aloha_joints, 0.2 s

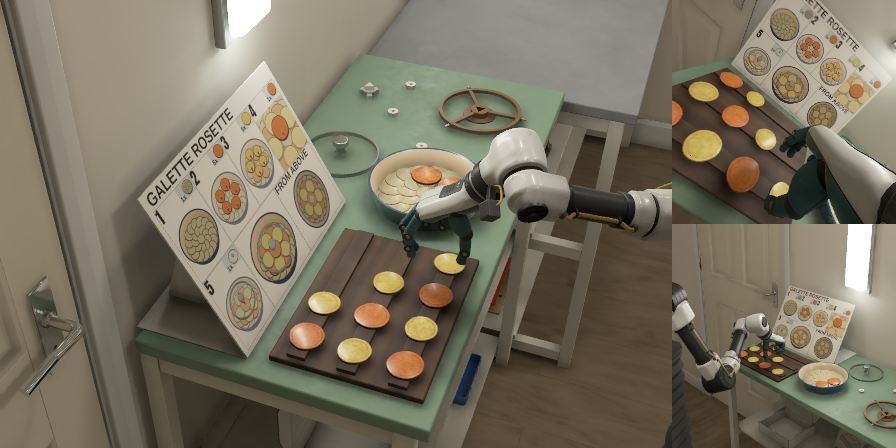R joints 3 25 109 8 -79 30, 452 -382 80, 0 0 -100, 92 -39 0, 63, tips 15 8 125, 24 86 125, 6 86 125, -10 40 66, -21 39 59. Torso joints 430. Base. Camera 694 721 1033, -6 -78 -63, -100 7 0
[0.059, 0.442, 1.911, 0.138, -1.377, 0.524, 0.66, 0.015, 0.008, 0.125, 0.024, 0.086, 0.125, 0.006, 0.086, 0.125, -0.010, 0.040, 0.066, -0.021, 0.039, 0.059, 0.430, 0.000, 0.000, 0.000]

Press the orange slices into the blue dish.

[0.089, 0.290, 1.892, -0.008, -1.402, 0.497, 0.66, 0.015, 0.007, 0.125, 0.024, 0.086, 0.125, 0.006, 0.086, 0.125, -0.010, 0.040, 0.066, -0.021, 0.039, 0.059, 0.430, 0.000, 0.000, 0.001]
